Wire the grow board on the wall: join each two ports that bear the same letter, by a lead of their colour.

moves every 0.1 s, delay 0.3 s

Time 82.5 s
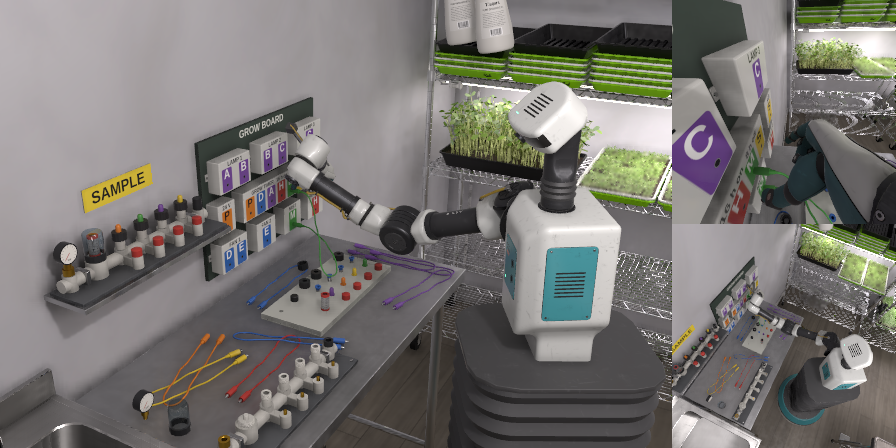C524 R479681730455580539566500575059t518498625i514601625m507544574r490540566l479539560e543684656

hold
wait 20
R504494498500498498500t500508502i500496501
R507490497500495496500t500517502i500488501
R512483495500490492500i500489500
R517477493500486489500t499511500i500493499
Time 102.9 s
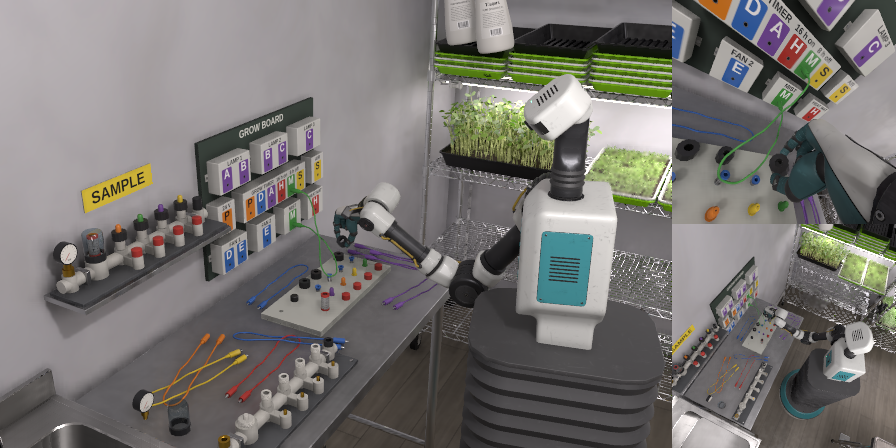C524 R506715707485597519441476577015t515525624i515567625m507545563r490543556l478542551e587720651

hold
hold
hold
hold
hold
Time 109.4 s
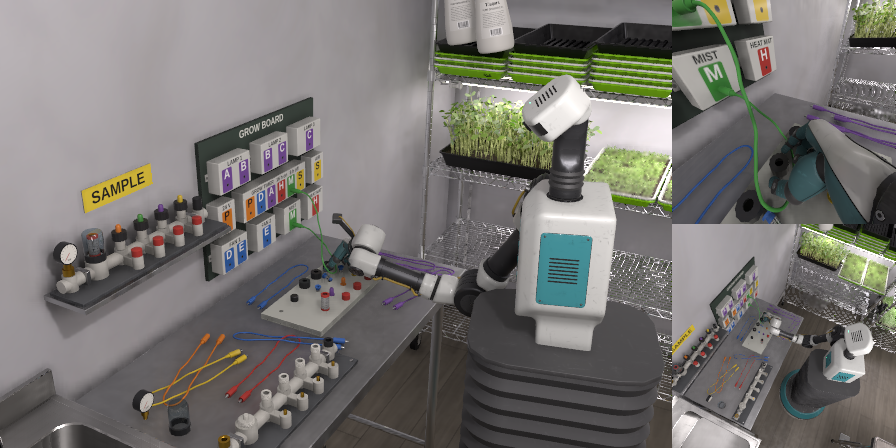C524 R497738713438577516525500597024t515520624i515574625m506543574r490541563l479539559e589723645

R501495498
R503490497r500499501
R506483495r500499501
R510477493
R513474491
R515474491
R514477492
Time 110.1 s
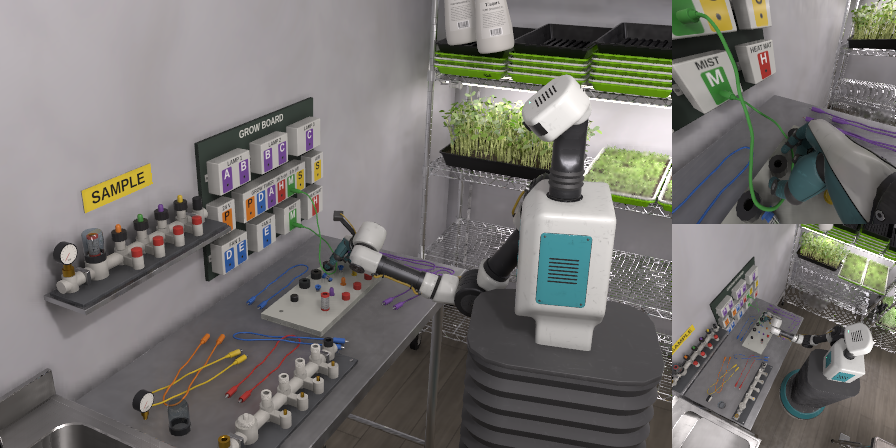C524 R498734713438577516525500597024t515519624i515574625m506543574r490540566l479539559e590723645

R511482494
R507488496
R503494497
hold
hold
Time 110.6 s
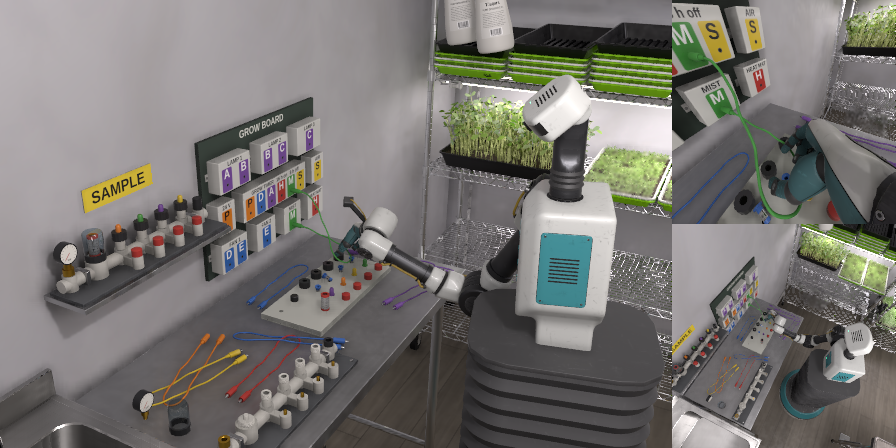C524 R504723709438576516525500597024t515519624i515574625m506543574r490540566l479539559e592724646

R501498499
Rt500504500i500495500
hold
Rt500504500i500495500
Rt499503500i499495500
Rt499503500i499495500
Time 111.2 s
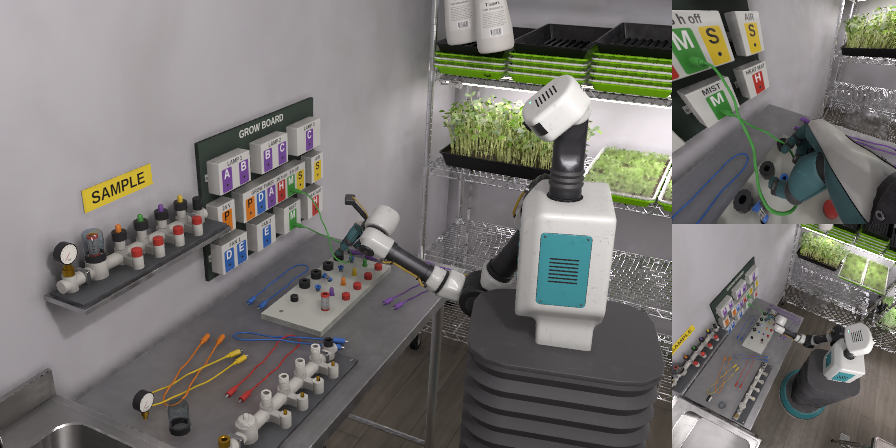C524 R505722709438577516525500597023t515520624i516573625m506543574r490540566l479539559e593724646

Rt500503500
Rt500499500
Rt501504499i501494498m500500499r500500499
Rt500502500i500499500m500500501r499500500
Rt500503500i500497500m500501500
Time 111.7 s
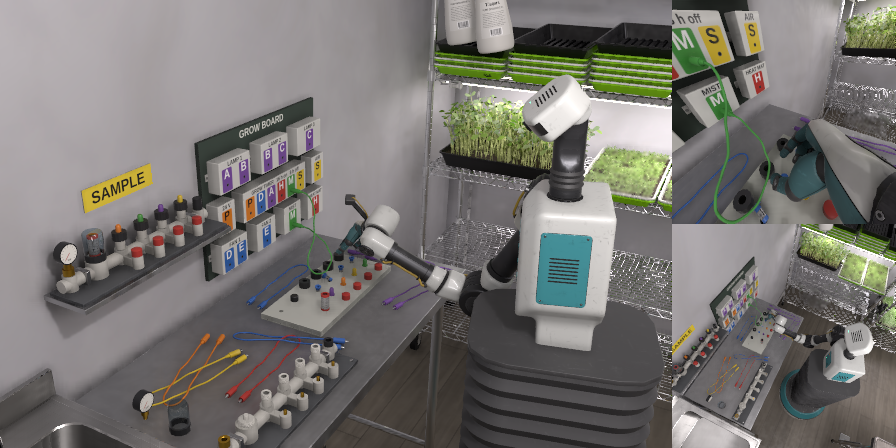C524 R505722709438577516525500597014t515526624i515566626m506543574r490540566l479539559e593724646

R501495499t501506499i501494499m500500497r500500497l501501498
R501490498t500500501i500502500m500500501r501500500l500500501
R502484498t500499501m500500501r500500501l500500501
R503479497m500500502r500500502
R504476497
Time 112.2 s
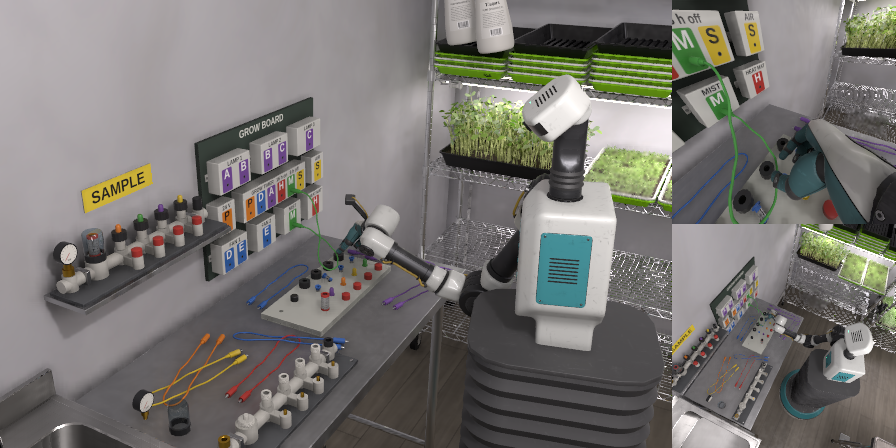C524 R505722709438577516525500597008t515529624i516561625m506544573r490540565l479539559e593724646

R505475496
R505477496
R505480497
R503488498
R502493498
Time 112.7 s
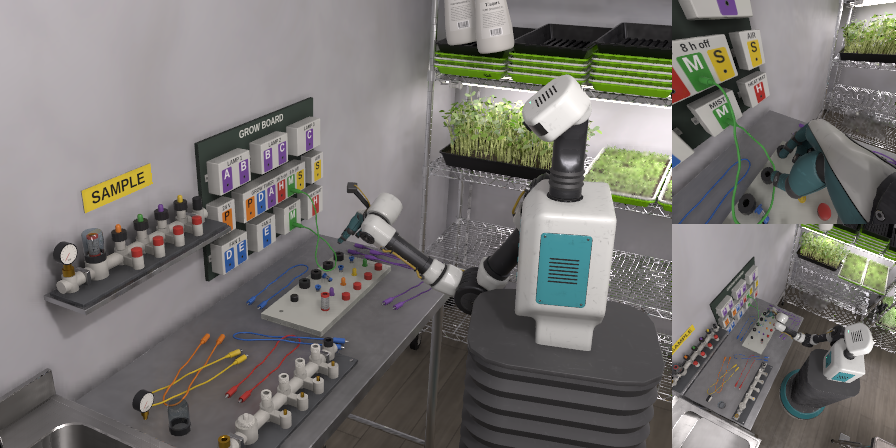C524 R507712708438577516525500597011t515528625i515565625m506544574r490540566l478539560e590722647

hold
hold
hold
hold
hold
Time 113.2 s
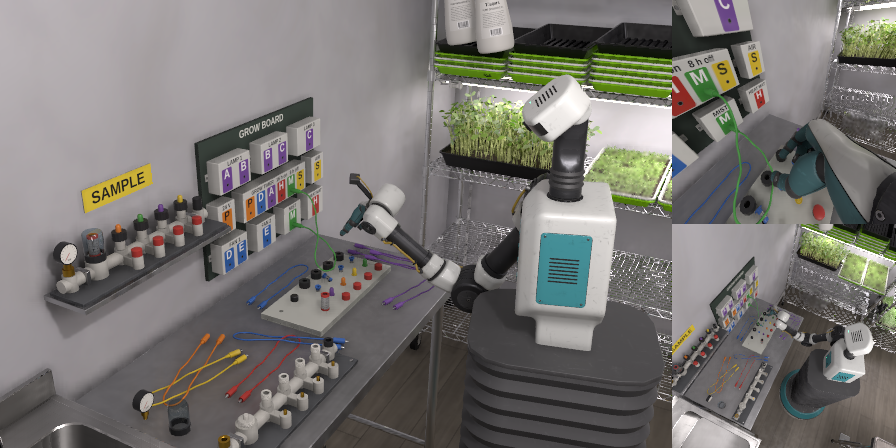C524 R508707707438577516525500597011t515528625i515565625m506544574r490540566l478539560e588721648

R500499499
hold
hold
hold
R501503495499503498500t500499500
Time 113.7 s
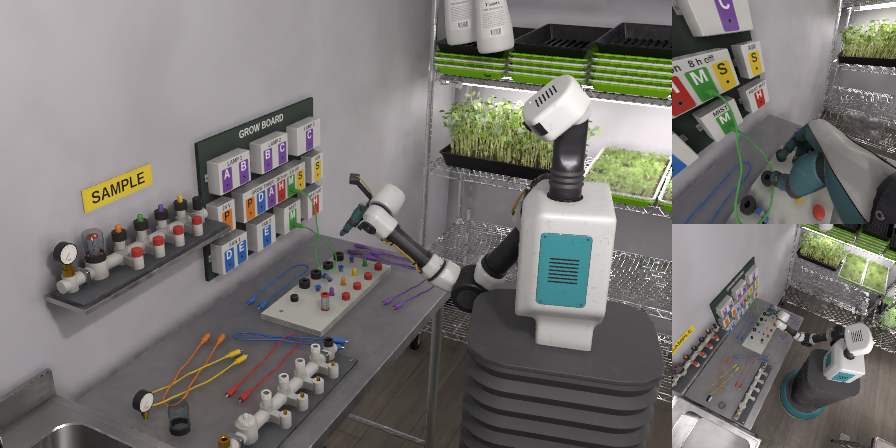C524 R508707707438577516525500597011t515528625i515565625m506544574r490540566l478539560e588721648

R501509490498507496500
R500515481497512493500
R500519473496515491500
R499522469495515490500
R497523471496514490500
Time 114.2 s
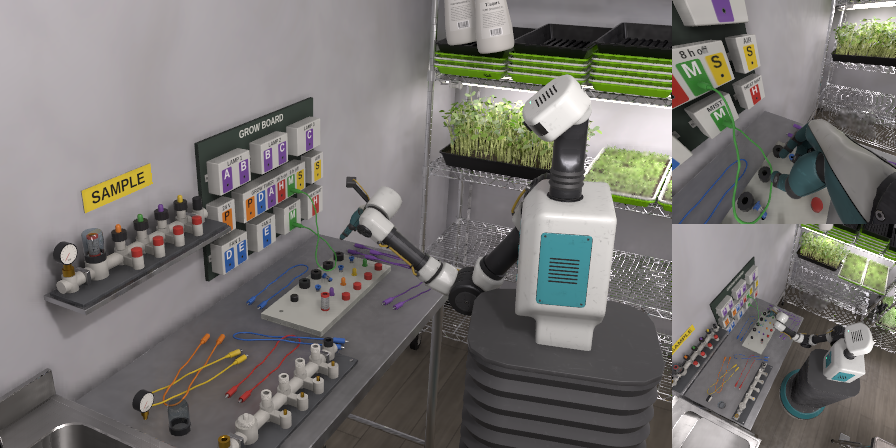C524 R508710705442579518531501595012t515528625i515565625m506544574r490540566l478539560e586721645

R495527478496511491500
R492530486496509492500
R486530496496507494500
R480525503497504495500
R477518510498502496500
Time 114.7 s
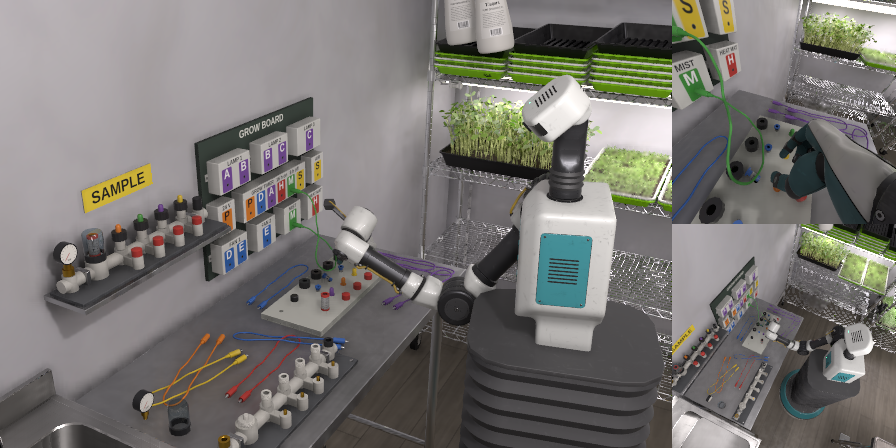C524 R507724692462589524553500585012t515528625i515565625m506544574r490540566l478539560e576719629

R476512514
R483510511499500500500
R491509506
R497505501
hold
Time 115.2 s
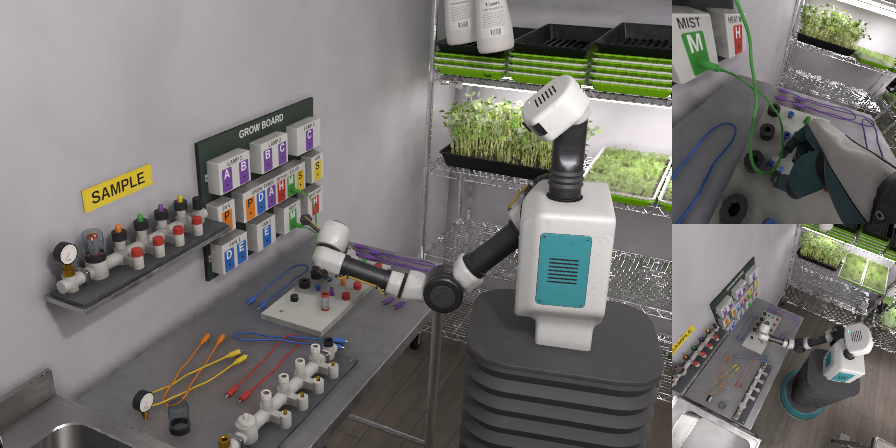C524 R496736696470593522558499581012t515528625i515565625m506544574r490540566l478539560e568712632

hold
Rt499500500
Rt499506500i500496500
hold
Ri500496500
Rt499506499i500495500
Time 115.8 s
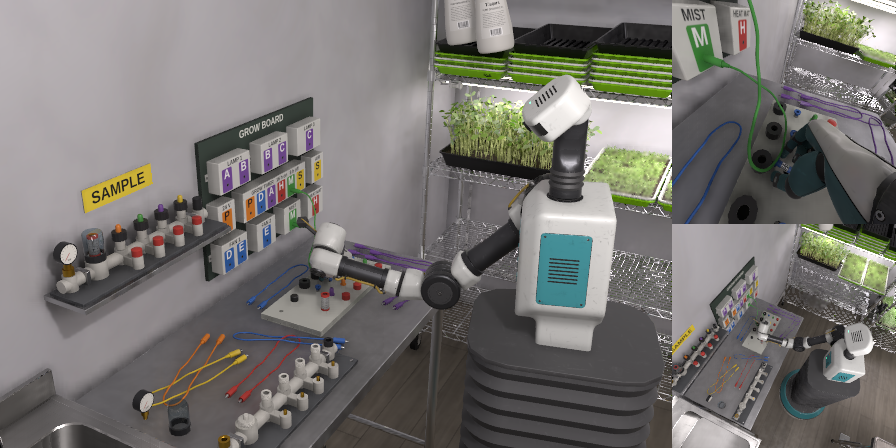C524 R495738697469593522558500582011t516528625i515565625m506544574r490540566l478539560e566711634

Rt499506499
Rt499506500i500495500
Rt499502500
Rt500505498i501494498m500500499r500500499l501500499
Rt500509497i502490497m500500497r500500497l501500497
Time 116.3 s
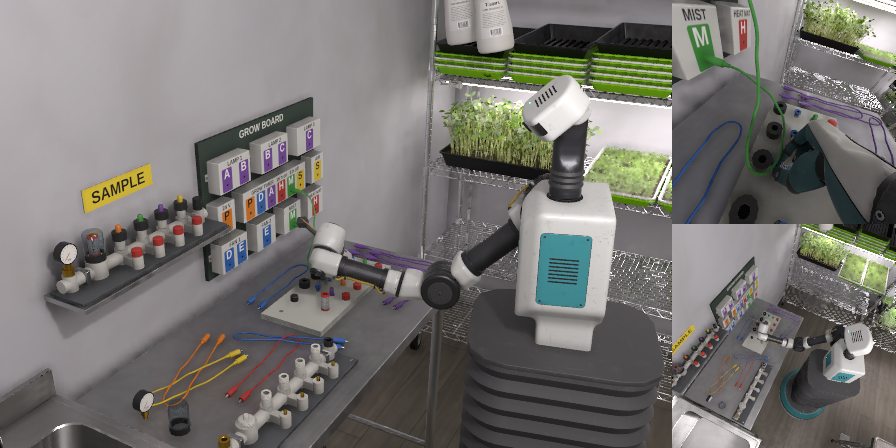C524 R494738697469593522558500582001t516535625i516558626m506543574r490540566l478539560e566711634

hold
Rm500500497r500500497l501500497
Rm500500497r500500497l500500498
Rm500500497r500500497l500500498
R502498499m500500497r500500497l500500498
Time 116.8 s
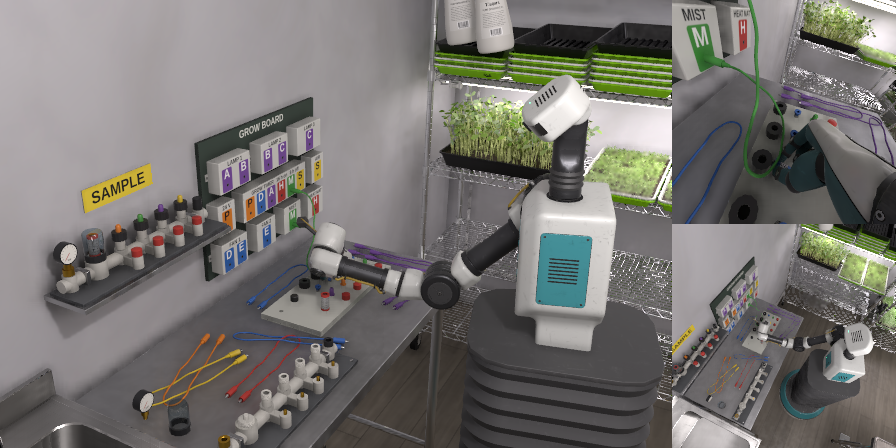C524 R494738697469593522558500582000t516536625i516556626m506544572r490540563l479539557e566711634

R504494497
R506488495t500508498i501493498m500500497r500501498l500501498
R512484491t500506498i500495498l500501499
R518484487m500500499r499502500l500501500
R520483486m500500501l500500501
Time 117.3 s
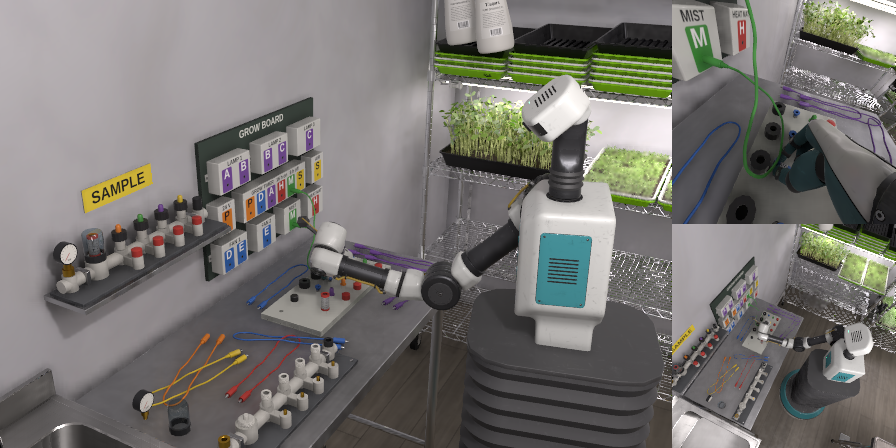C524 R495737697469593522558500582000t515536625i517556626m506544567r490540559l479539554e567711633

R518481487m500500502r500500501
R514482490
R510486492500500499500
R505491496
R502496498
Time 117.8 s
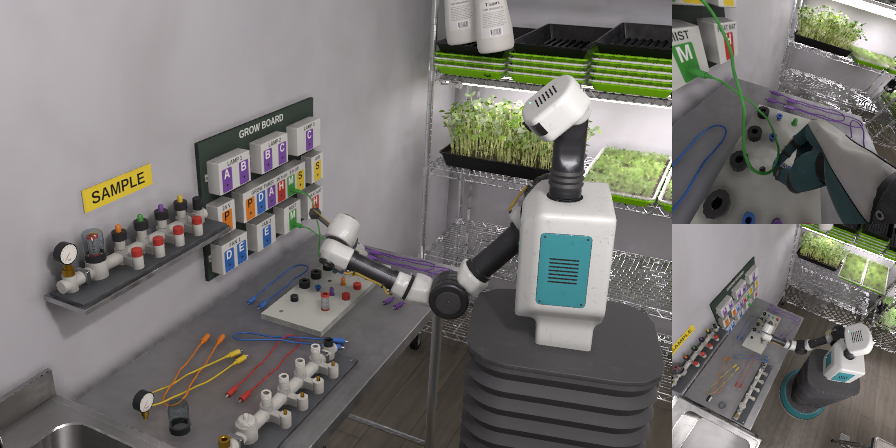C524 R504729691469593522558500582000t515536624i516557626m506544567r490541559l478540554e571715630

R501498499
hold
R502498498
R504497495
R507496491500499500500
R509491485500496500500
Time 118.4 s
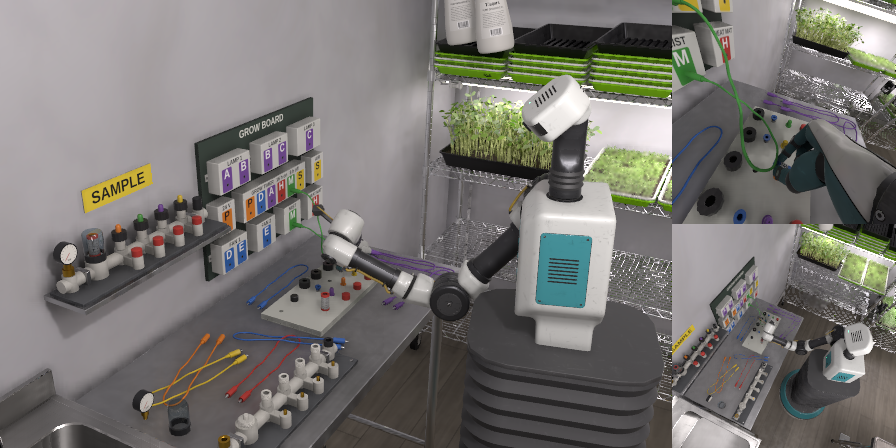C524 R505726690470593522558500582000t515536624i516557626m506544568r490541560l478540554e571716628

R509484480499492499500
R505478479499488498500
R501477481499485498500
R500480486500488499500
R500485491500492499500
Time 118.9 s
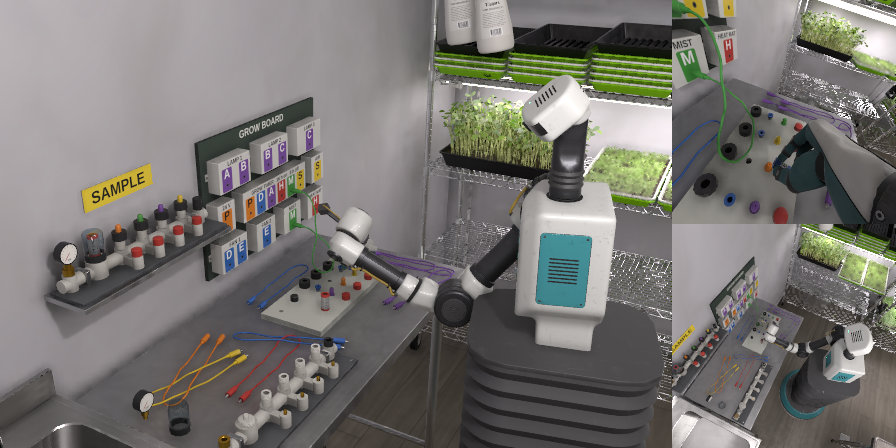C524 R509722683469593518551500586000t515536624i516557626m506544568r490541560l478540554e573718624

R500492495500495499500
hold
hold
R501498499
hold
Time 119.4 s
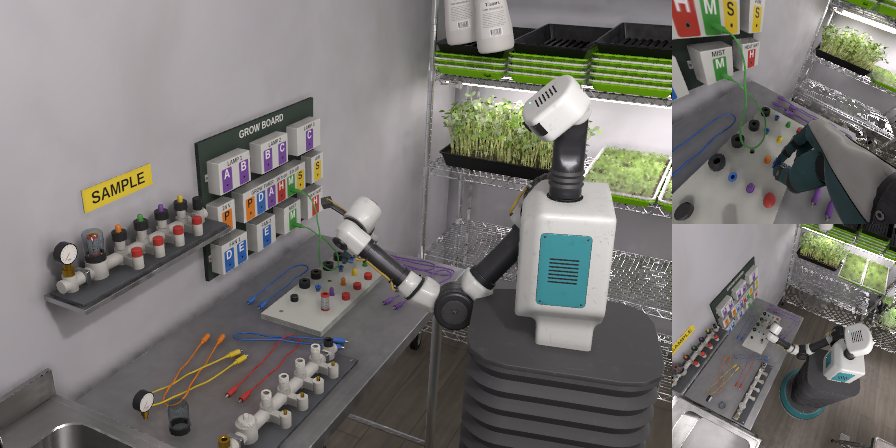C524 R509715678468594513536500593000t515536624i516557626m506544568r490541560l478540554e572717619

hold
hold
hold
hold
hold
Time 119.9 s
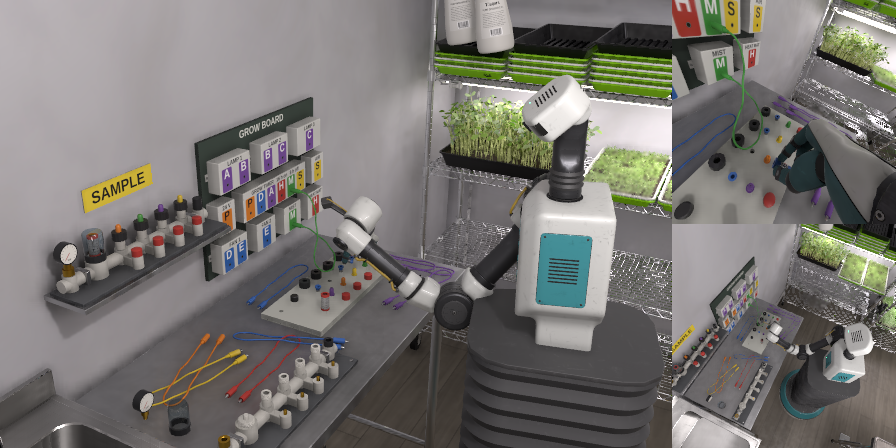C524 R509715678468594512536500593000t515536624i516557626m506544568r490541560l478540554e572717619

hold
R497497502500497501500
R492495506499494501500
R485492513498488501500
R479489520498482501500
R476484524499477502500
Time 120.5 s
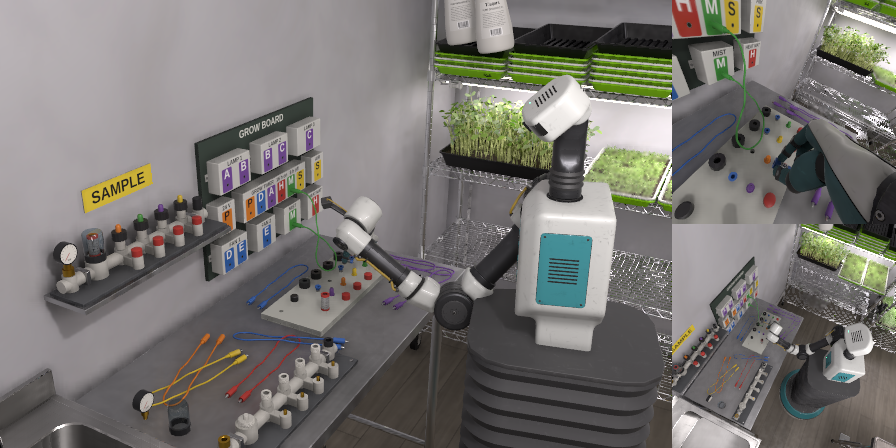C524 R508715678468594512535500594000t515536624i516557626m506544568r490541560l478540554e572717620

R476480524499475502500
R478477522500476502500i501493498r500500501
R482477519501479503500t500507498r500501500
R488481513501484503500t500508498i501492498m500500499
R494487507501490502500t500509498i501491498m500500498r500501498l500501499
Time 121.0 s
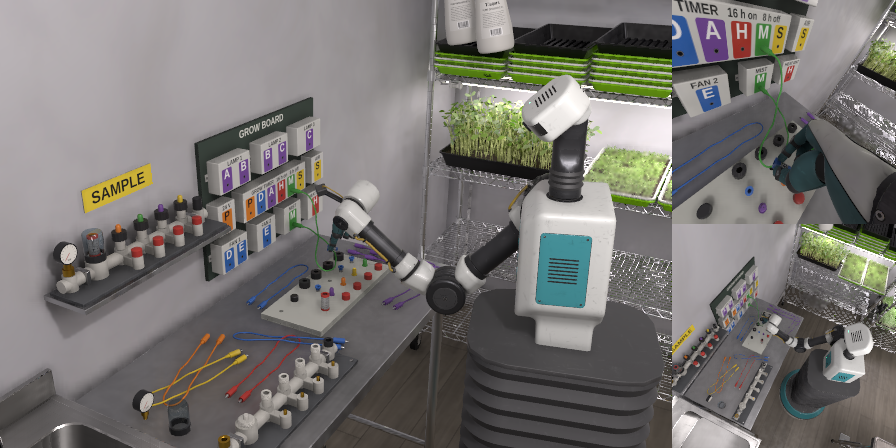C524 R497709688465594498502504600000t515536624i516557626m506544568r490541560l478540554e569713635

R498493502500495501500t500507498i501492497
Rt501505499i501494498
Rm500500501r500500501l501500501
Rt501506498
Rr500499502l501499501 B499500501
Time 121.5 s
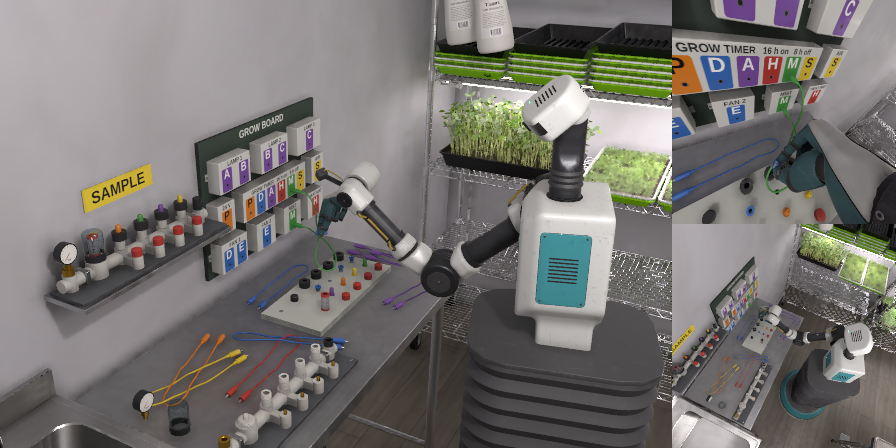C524 R491702695463592489477503597000t515536625i516557626m506544566r490542559l478541553e568709646

B494502510
B485506527
B475510545
R503495495 B467513558
B464513561
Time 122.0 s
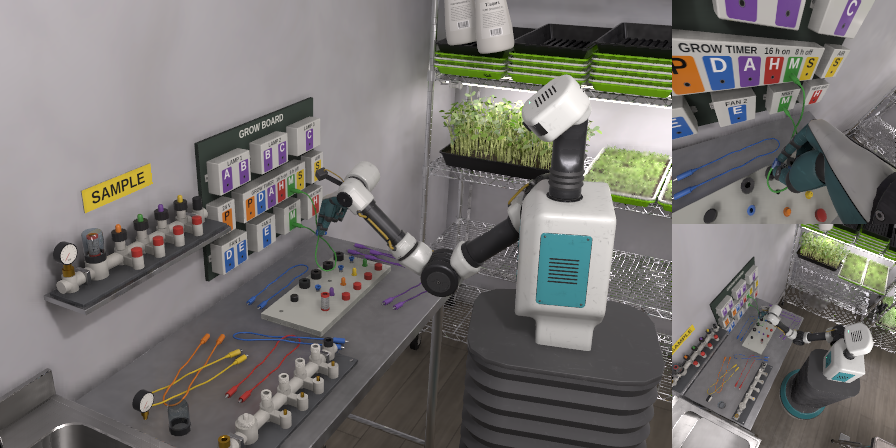C524 R490702694463592488476503597000t515536624i516557626m507544567r490541560l479540554e568709645

B466512558
B474510546
R498502504500500500500 B485506529
R496502502
hold
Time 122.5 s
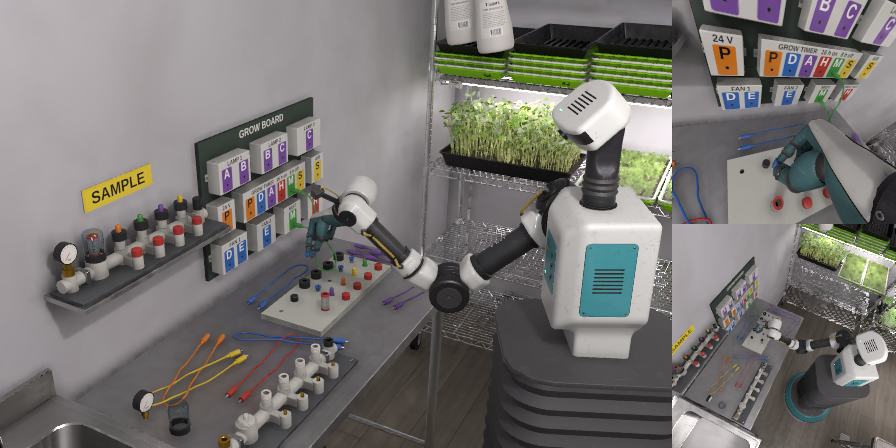C524 R485701657466592482458502591000t515536624i516557626m507544567r490541560l479540554e570709626

hold
hold
hold
hold
hold
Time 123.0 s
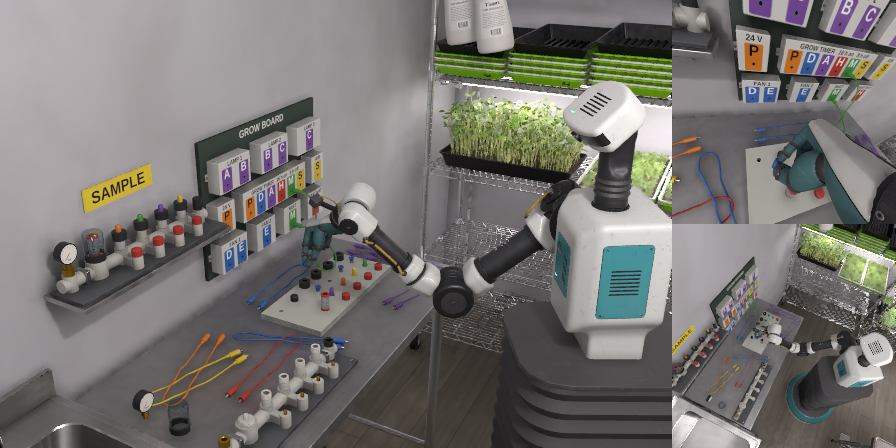C524 R483703649467592480454503589000t515536624i516557626m507544567r490541560l479540554e571709621

hold
hold
hold
R499501499501497499500
R496505499501492497500
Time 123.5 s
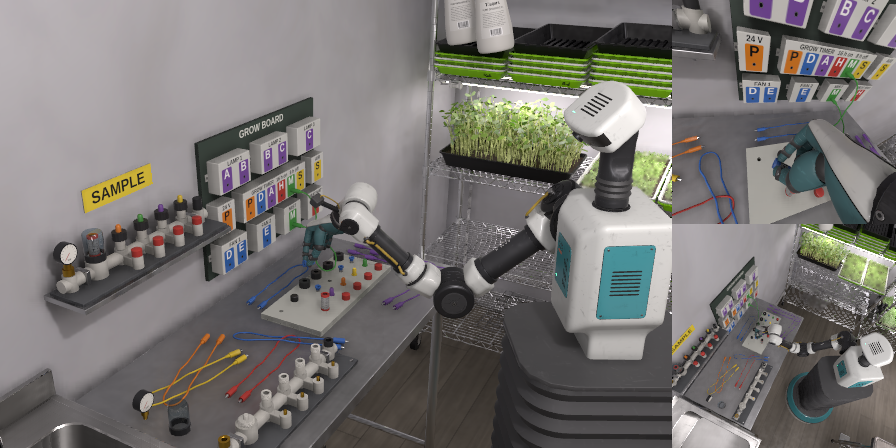C524 R484702648467592480454502588000t515536624i516557626m507544567r490541560l479540554e571709621

R490511499501485495500
R486517500502479493500
R485521502502475493500
R486523503502472494500
R487523504501471496500t501507498i501493498m500500501
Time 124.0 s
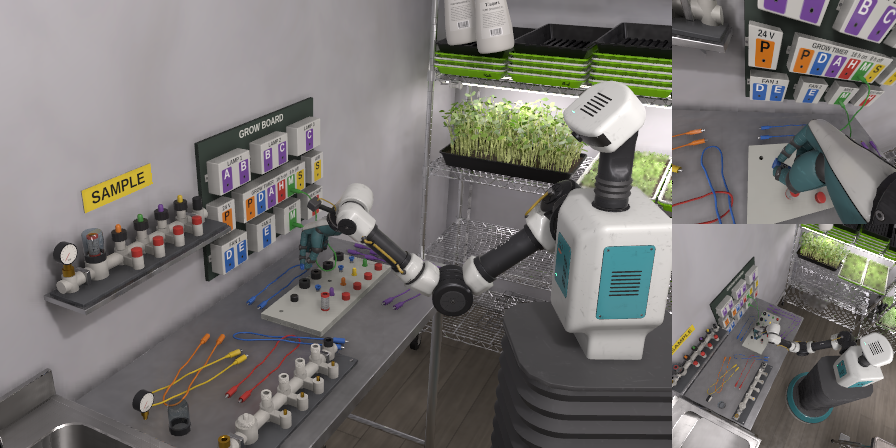C524 R482705648473594478444504583000t515536624i516557626m507544567r490541560l479540554e570708623

R489522506500471497500r499500499
R491522508498471500500t501508498i501492497m500500499r499501499
R492522510497471502500t501509498i501491497r500501498l500501499
R493522512497473505500m500501498
R495522513496476508500r500501498l500501498
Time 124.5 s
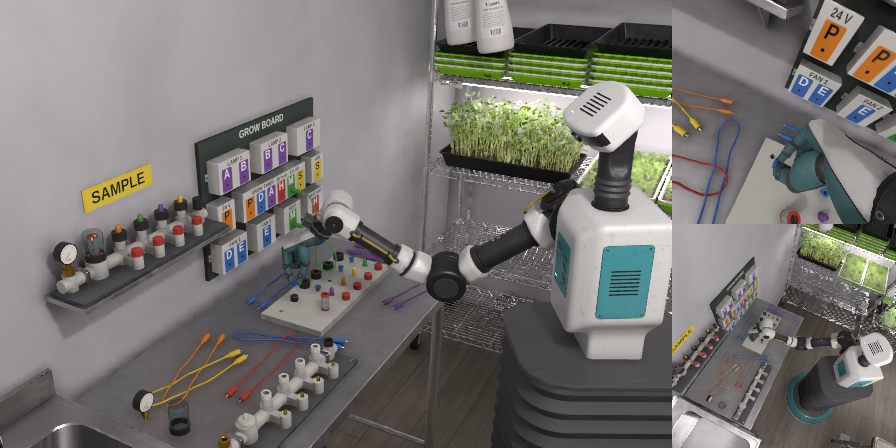C524 R475718650496596472412510547000t515536624i516557626m507544568r490541560l479540554e569703632

R497524511497482508500m500500498
R499526508498489507500
R500521503499495504500
R502515501
R501506499t501507498i501492498
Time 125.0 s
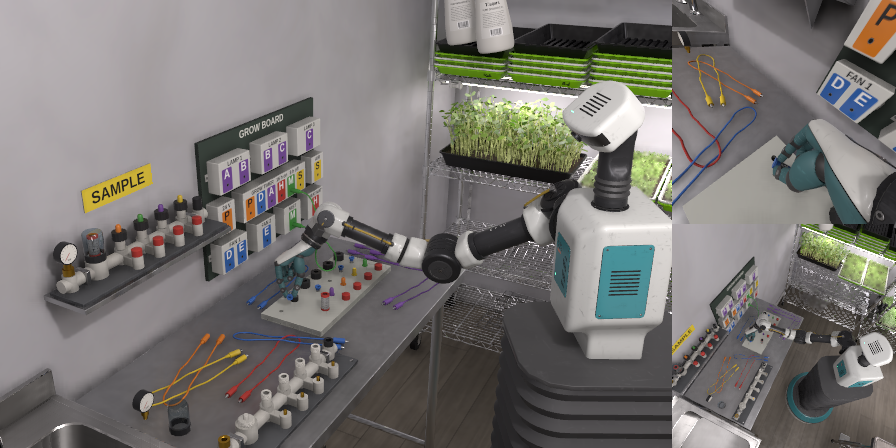C524 R471731657502594467400503503000t515536625i516557626m507545565r490542558l478541552e568696642

Rt501506498i501494498m500500501r500499501l500500501
Rm500500502r500499502l501499502
Rm500500503
Rt501505499i501495499m500500501l500500501
Rt500502500i500498500m500500499r500500499l500501499
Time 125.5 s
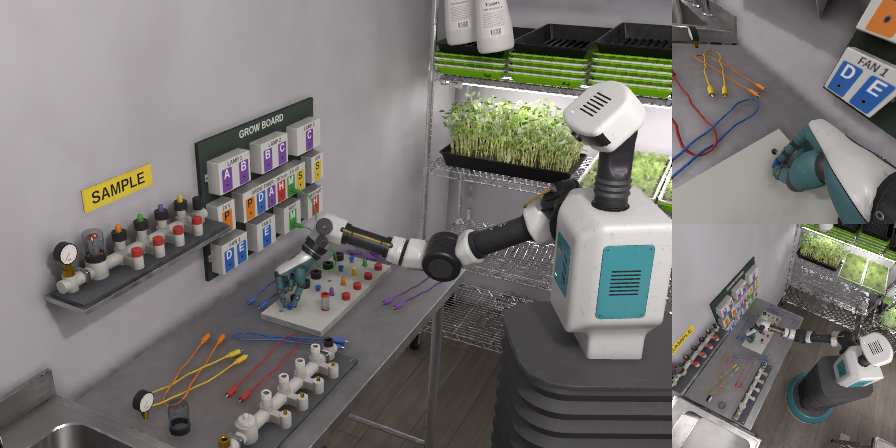C524 R471738658500594466400500499000t515536625i516557626m507544565r490542558l478541552e568696643

Rt500499500i500501500m500500498
Rt500497500i500503500l500500499
Rt500495500i499505500
Rt500491499i499509499m500500502r500500502l500499502
Rt499491499i499506499m500501504r500498503l501499504
Rt499492499i499505499m500500504r500497504l500500503
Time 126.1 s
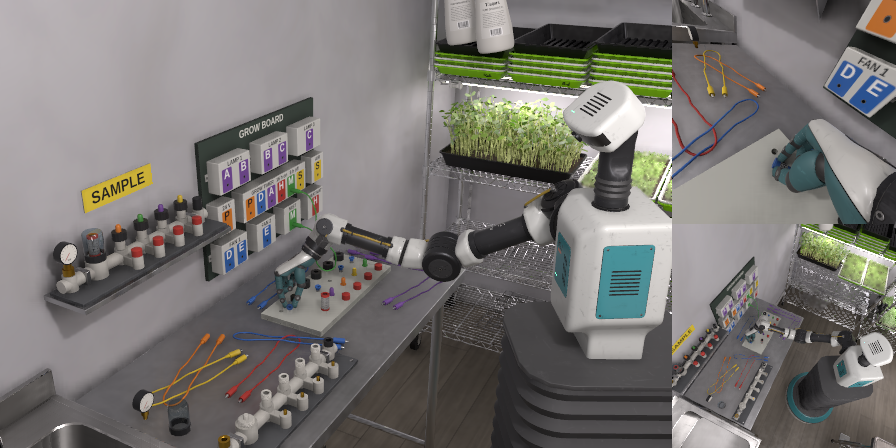C524 R471738658500594466400500499001t515535625i516558626m507544565r490542558l478541553e568696643

Rt499495500m499500504r500498503l500500503
Ri500502500m499499506r500501505l501499504
R502498499501500500500t500505500i501496500m500499503r500502502l501499502
R501497497508500500500m500500499r500502499l501500499
R501496496515500501500m500500497r500500497
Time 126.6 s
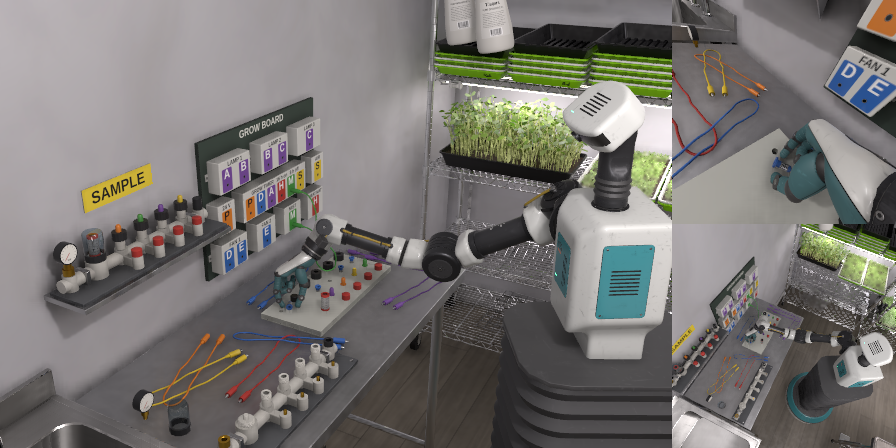C524 R471738658500594466400500499015t515526624i515566625m507544570r490539563l478540557e568696643

R501496494519500501500t500503500m500500497r500500497l500500497
R502497494520500500500t500503500i500498500m500500498l500500498
R501498494521500500500t500498501i499503501m500500502r500500502l500499502
R501498495521500500500m500500502r500500504l500499504
R501498496520500500500i499503500m500500502l500499502
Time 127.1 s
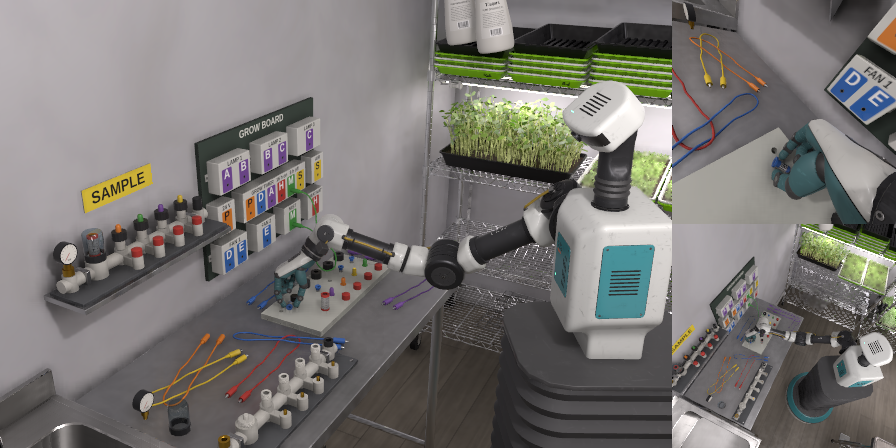C524 R471738657500598483400499499007t515530624i516562625m506544570r490540562l479540557e569701639

R501498496520500500500m500500502l500500501
R501499495520500500500m500500502
R501499495520500500500m500500502
R501500495520500500500
R501500496520500500500
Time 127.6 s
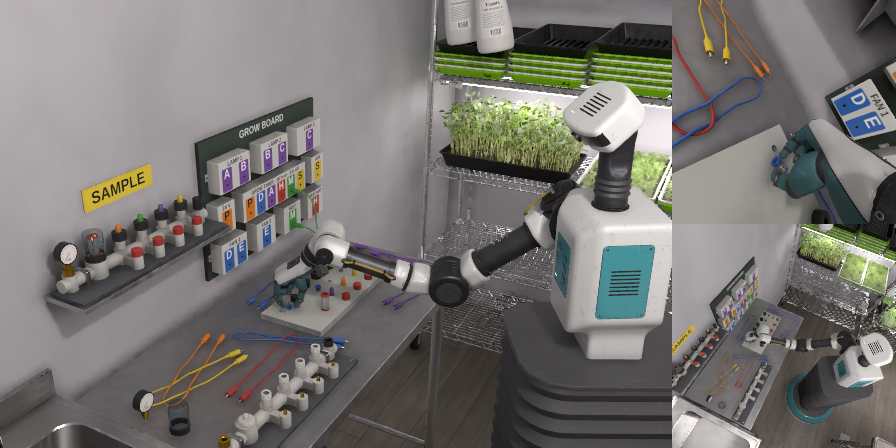C524 R471738657500598519400500499010t515529624i515565625m506543572r490540566l479539559e570706627

R501500496520500500500
R501500496520500501500
R501501496520500501500
R501500496519500500500
R501499497513500500500
